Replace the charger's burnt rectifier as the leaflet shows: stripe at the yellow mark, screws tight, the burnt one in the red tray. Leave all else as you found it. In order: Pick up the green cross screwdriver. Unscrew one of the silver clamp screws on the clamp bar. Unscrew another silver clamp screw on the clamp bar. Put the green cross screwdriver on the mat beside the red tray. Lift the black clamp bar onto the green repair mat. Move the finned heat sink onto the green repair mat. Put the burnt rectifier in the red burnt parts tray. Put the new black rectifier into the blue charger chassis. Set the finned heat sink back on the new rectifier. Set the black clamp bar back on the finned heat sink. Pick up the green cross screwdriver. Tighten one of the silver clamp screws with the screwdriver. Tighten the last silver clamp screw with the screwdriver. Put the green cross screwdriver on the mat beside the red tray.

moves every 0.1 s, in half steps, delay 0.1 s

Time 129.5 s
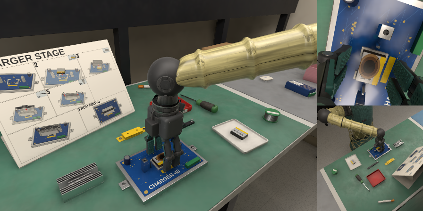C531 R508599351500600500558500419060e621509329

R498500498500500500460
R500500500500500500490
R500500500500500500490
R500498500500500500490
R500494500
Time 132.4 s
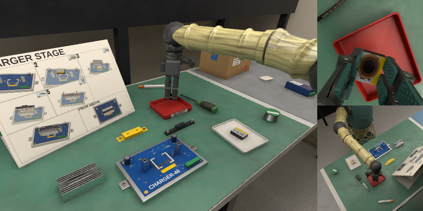C531 R519592434500600500486500401033e594533341

R500500500
R500500500
hold
hold
R498500496
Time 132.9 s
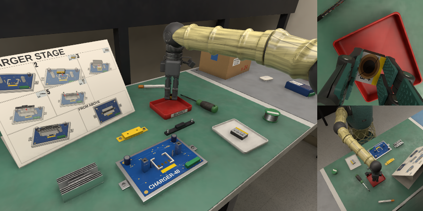C531 R519593434500600500486500401033e595533341

R499504490
R499508486
R501516486
R499526490
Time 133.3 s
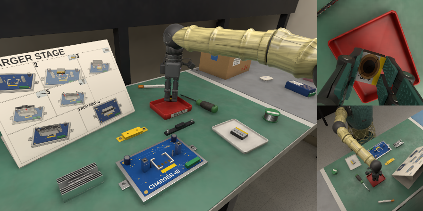C531 R518594432500600500486500401033e596532341

R500532494
R500532498
R500524500
R500514500
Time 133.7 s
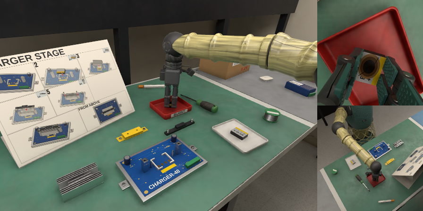C531 R518601431500600500486500401033e598533341

R500506498
hold
hold
hold
R500502500500500500519
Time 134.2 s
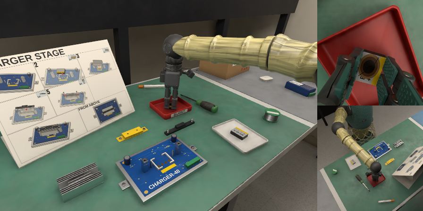C531 R518602431500600500486500401033e598533342

hold
hold
R498498500
hold
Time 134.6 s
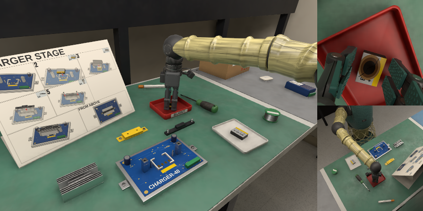C531 R518602431500600500486500401052e598534342

R500494500
R500484500e504500498
R500466498
R504456494500502500500
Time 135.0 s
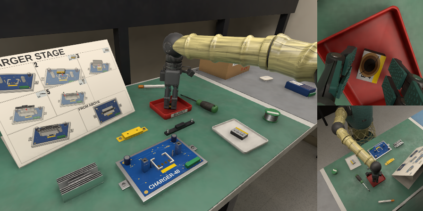C531 R518600431500600500486500401052e598534342

R511448489500506500500
R530456476500512500500
R555470458500520500500
R576484443500528500500e606448479
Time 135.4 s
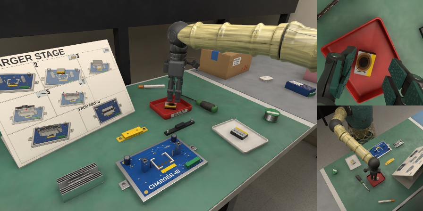C531 R525590426500600501477501403052e607524338

R585492433498532500500
R589498430498534500500
R591500430498534500500
R591498428498534500500e607464459
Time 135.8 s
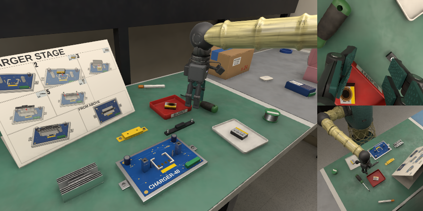C531 R542589413500600501456501410052e626515333

R591498428498534500500
R593500430498534500500
R591500430498534500500e596476448
R583498433498532500500e587484452
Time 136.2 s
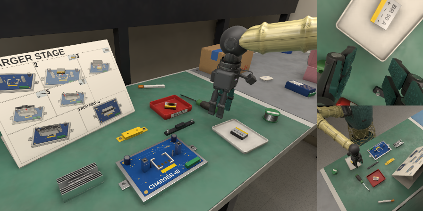C531 R562589397500600501435501424052e649507322

R572500445498528500500e571486455
R553500459496520500500e550492467
R528498478496512498500e525498484
R511500491
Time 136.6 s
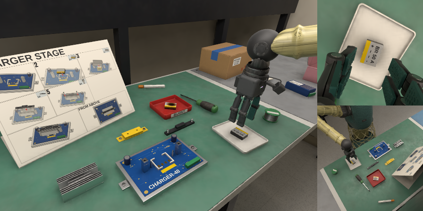C531 R575589387499600500422500437052e665504312

hold
R500500500500500500500
hold
hold
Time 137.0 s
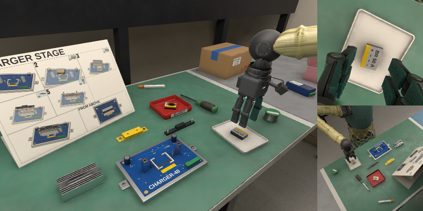C531 R576589386500600500421500438052e667504312

R498502498
R498506498
R498514498
R496524500500502500500
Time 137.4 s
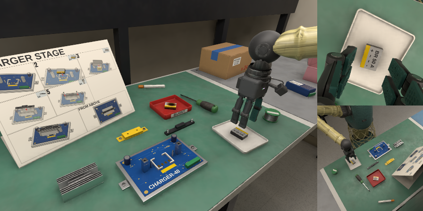C531 R576591386500600500421500438052e667504312

R496534500
R498538500
R500534498
R500528498
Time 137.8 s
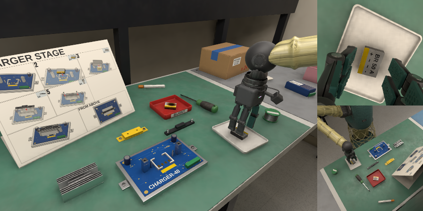C531 R576598386500600500421500439052e665506313

R500518500e501510508
R500510500e504508506
Re502504502
R498500498
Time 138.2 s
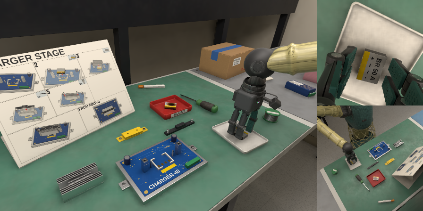C531 R576602386500600500421500439052e666507315

hold
hold
R500500500500500500460
R500500500500500500460
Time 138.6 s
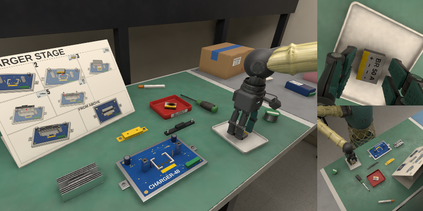C531 R576602386500600500421500439048e666507315

R500498500500500500460
R500498498500500500490
R498498498500500500490
R498496500500500500490
R498490500
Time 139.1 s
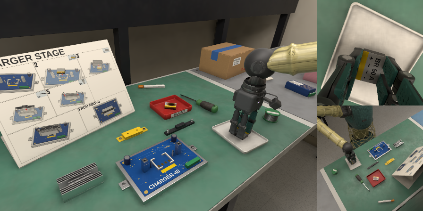C531 R576601386500600500421500439033e666507315

R500476498
R498460498
R492448495500504498500
R481444491500512498500e485476487
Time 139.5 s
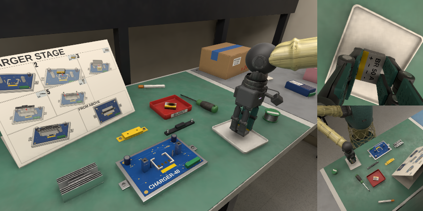C531 R575595386500600500421500439033e665504312

R457454479500528498500e465468490
R432470465500544496500e439454488
R411484454498558496500e415446488
R397490449498566496500e399444485
